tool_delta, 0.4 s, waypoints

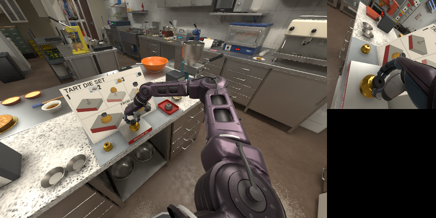R -161 438 408, 1 100 0, -99 1 -11, 32, tips 12 17 104, 20 62 106, 5 62 105, -8 34 55, -18 33 50. Base. Head -43 41. Camera 530, 0 65 76, 100 0 0

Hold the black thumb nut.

R501501500499500433487t501511498i499494499m500494499r500500500l500500500 B500500500
